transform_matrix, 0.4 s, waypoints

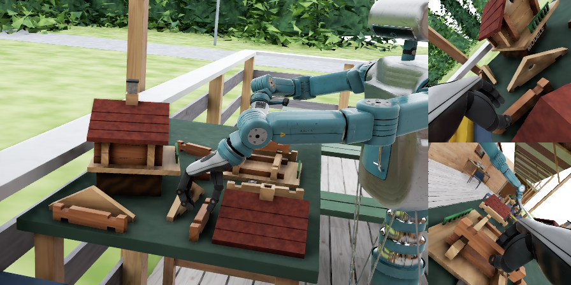R 491 -114 81, 3 24 -97, 27 93 24, 14, tips 16 30 124, 21 60 125, 4 60 125. L 707 408 64, 0 0 -100, -97 26 0, 28, tips 15 -25 125, 21 -68 125, 4 -68 125. Base. Camera 782 1443 497, -9 -96 -27, -99 7 8
right matrix: -0.963 0.269 0.032 0.491 0.269 0.934 0.235 -0.114 0.033 0.235 -0.971 0.081; gripper: 0.014; thumb: 0.016 0.030 0.124; index: 0.021 0.060 0.125; middle: 0.004 0.060 0.125
left matrix: -0.261 -0.965 0.002 0.707 -0.965 0.261 0.005 0.408 -0.005 -0.001 -1.000 0.064; gripper: 0.028; thumb: 0.015 -0.025 0.125; index: 0.021 -0.068 0.125; middle: 0.004 -0.068 0.125
base: 0.000 0.000 0.000

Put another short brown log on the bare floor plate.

right matrix: -0.962 0.270 0.032 0.491 0.270 0.933 0.240 -0.113 0.035 0.239 -0.970 0.070; gripper: 0.000; thumb: 0.017 0.041 0.121; index: 0.021 0.053 0.123; middle: 0.004 0.058 0.124
left matrix: -0.260 -0.965 0.002 0.707 -0.965 0.260 0.005 0.409 -0.005 -0.001 -1.000 0.064; thumb: 0.015 -0.026 0.125
